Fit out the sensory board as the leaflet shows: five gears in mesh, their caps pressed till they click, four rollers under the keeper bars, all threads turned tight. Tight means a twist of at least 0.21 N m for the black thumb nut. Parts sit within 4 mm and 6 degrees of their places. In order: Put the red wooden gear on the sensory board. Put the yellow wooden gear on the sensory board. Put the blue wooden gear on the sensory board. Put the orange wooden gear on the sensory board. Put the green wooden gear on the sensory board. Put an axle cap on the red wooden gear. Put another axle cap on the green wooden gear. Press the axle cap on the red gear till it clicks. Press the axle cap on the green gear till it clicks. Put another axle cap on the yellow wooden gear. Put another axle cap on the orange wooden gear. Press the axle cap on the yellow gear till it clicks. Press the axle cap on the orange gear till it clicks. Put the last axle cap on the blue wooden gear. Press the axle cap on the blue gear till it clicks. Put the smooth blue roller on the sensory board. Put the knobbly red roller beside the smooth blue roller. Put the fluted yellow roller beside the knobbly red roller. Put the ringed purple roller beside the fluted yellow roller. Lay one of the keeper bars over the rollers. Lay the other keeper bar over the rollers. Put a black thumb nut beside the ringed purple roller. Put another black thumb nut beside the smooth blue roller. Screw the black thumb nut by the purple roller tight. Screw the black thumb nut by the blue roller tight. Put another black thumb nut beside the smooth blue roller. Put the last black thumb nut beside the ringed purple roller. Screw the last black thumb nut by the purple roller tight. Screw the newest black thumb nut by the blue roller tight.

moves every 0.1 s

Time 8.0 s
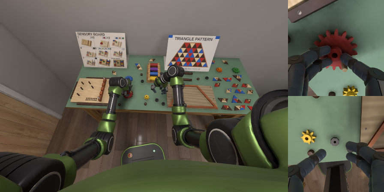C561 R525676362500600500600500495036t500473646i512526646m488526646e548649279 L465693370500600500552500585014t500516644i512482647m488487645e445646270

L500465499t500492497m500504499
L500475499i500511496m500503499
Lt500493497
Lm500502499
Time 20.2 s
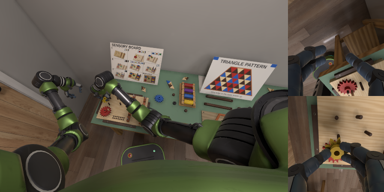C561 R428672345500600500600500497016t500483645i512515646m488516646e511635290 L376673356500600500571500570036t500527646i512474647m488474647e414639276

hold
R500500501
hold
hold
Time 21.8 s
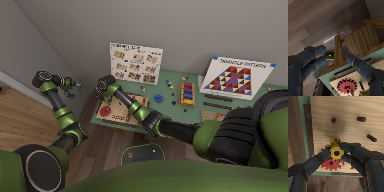C561 R428682347500600500600500497016t500483645i512515646m488516646e511636291 L375673357500600500571500570036t500527646i512474647m488474647e413638277

R501502499
hold
hold
hold
R501504498500498500500
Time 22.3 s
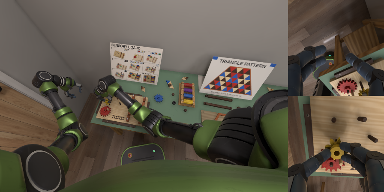C561 R428682347500600500600500497016t500483645i512515646m488516646e511636290 L375673357500600500571500570036t500527646i512474647m488474647e413638277

R501508498500495499500t500508498i500493498m500491497
R501509498
R501508499
R501507499
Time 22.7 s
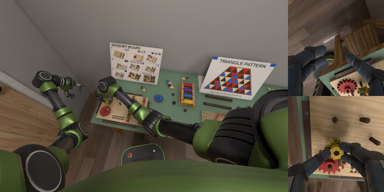C561 R428686347501600500600499502016t500482646i512514646m488515646e511636291 L375673357500600500571500570036t500527646i512474647m488474647e413638277

R501506499t500507498i500495498m500493498
R501504499t500506498m500494498
Rt500505498i500496498
Rm500495498
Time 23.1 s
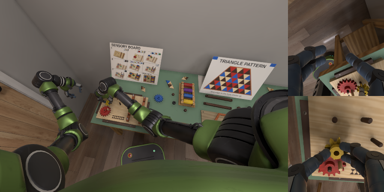C561 R428687347501600500600499502016t500482646i512514646m488515646e511636291 L375673357500600500571500570036t500527646i512474647m488474647e413638277

Ri500497499
Rt500506498i500496499m500494498
Rt500508497i500495498m500493497
R501502499i500494498m500492497
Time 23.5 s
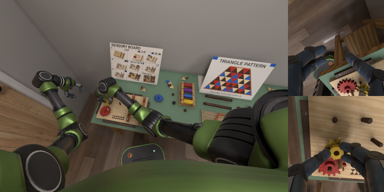C561 R428687347501600500600499502016t500482645i512515646m488515646e511636291 L375673357500600500571500570036t500527646i512474647m488474647e413638277

R501508499
R502513499t500508497
R502515499t500509497i500493497
R501513499
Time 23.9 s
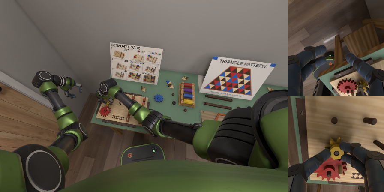C561 R428691347501600500600499502015t500482645i512514646m488515646e511636291 L375673357500600500571500570036t500527646i512474647m488474647e413638277

R501510499m500491497
R501506499i500493498
hold
hold
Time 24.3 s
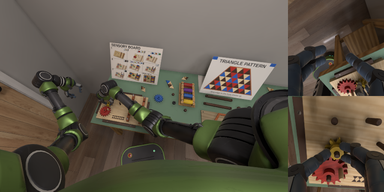C561 R428694347501600500600499502015t500482645i512514646m488515646e511636291 L375673357500600500571500570036t500527646i512474647m488474647e413638277

hold
Rt500505499i500496499m500495499
Rt500501500i500500499m500499500
Rt500498500i500501500m500501500
Rt500497500i500503500m500503500
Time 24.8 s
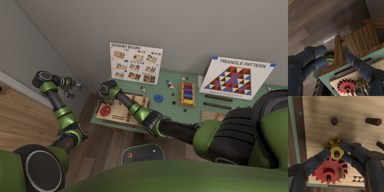C561 R428694347501600500600499502017t500482645i512516646m488516647e511636291 L375673357500600500571500570036t500527646i512474647m488474647e413638277

Rt500496500i500504500m500504500
Rt500494500i500507500m500506500
R501500499i500507500m500507500
Rt500497500i500507500m500507500
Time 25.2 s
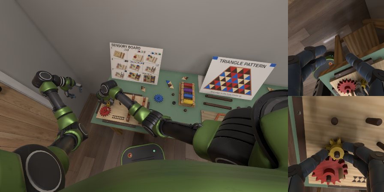C561 R428694347501600500600499502027t500476645i512521646m488520646e511636291 L375673357500600500571500570036t500527646i512474647m488474647e413638277

Ri500506501m500506501
Rm500505501
R503492500
R505478500i500501501
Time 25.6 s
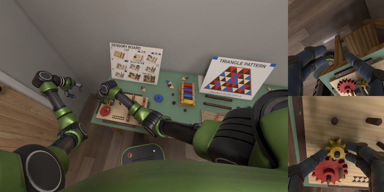C561 R428693347501600500600499502033t500476645i512526647m488525646e511636291 L375673357500600500571500570036t500527646i512474647m488474647e413638277

R517465502500503501500i500498500m500501500 L509499502
R536458505500508501500i500497500m500498500 L523499507
R557464508500513500500t500497501i500500499m500499500 L543499513500499500500
R572474511500517500500i500501500 L560499520
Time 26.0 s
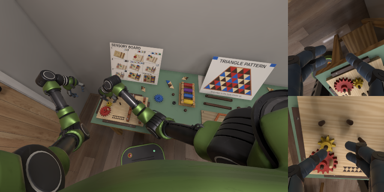C561 R438681348500600500600500495033t500475645i512525647m488525647e518640288 L381673359500600500571500570036t500527646i512474647m488474647e416639277

R580485512500520499500t500498500 L573499524500498500500
R583492512500522500500i500501500 L578499527500498500500
R583495513500524499500 L579499527500497500500
R583498513500525499500 L579499527501497500500
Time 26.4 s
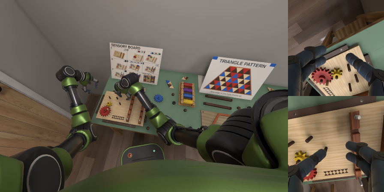C561 R464677353499600500596501471036t500473645i512526647m488525647e531646281 L405673368500600499569501572036t500527646i512474647m488474647e425641278

R583499513500525499500 L580499527501497500500
R583500513500525500500 L580499527501497500500
R584501513500524500500 L580499527
R584503513500522499500 L580500527501497499500
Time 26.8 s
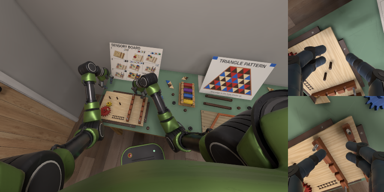C561 R492677357499600500583501444036t500473645i512526647m488525647e542649273 L432673377499600499567501574036t500527646i512474647m488474647e434640282

R582506513500520499500 L580500527
R579509512500517499500 L580500527501497499500
R569515510500513499500 L578501527
R555521508501508499500 L577502526500498500500
